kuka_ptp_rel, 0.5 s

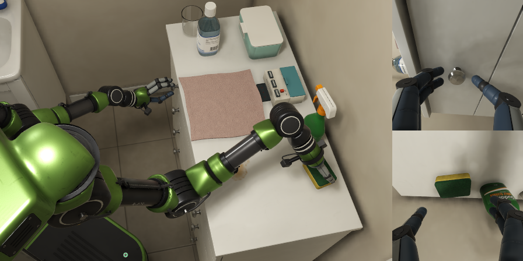R joints 28 29 91 137 92 95, 611 -592 949, 44 -30 -85, 56 83 0, 118, tips 0 -68 146, 12 67 147, -12 67 147. L joints -12 13 57 38 -27 -49, 689 7 732, 83 -55 0, 0 0 -100, 51, tips 0 35 145, 12 -33 147, -12 -33 147. Torso joints 569. Camera -30 -550 2012, 42 25 -87, 56 -83 3

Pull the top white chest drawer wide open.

R: GRIP(117.7)
L: PTP_REL {A1 -0.36, A2 1.12, A3 -1.53, A4 0.09, A5 0.53, A6 0.04}
L: GRIP(49.6)
L: SET_thumb({thumb_x 0.0, thumb_y -1.5, thumb_z -0.2})
L: SET_index({index_x 0.0, index_y 2.2, index_z 0.0})
L: SET_middle({middle_x 0.0, middle_y 2.2, middle_z 0.0})
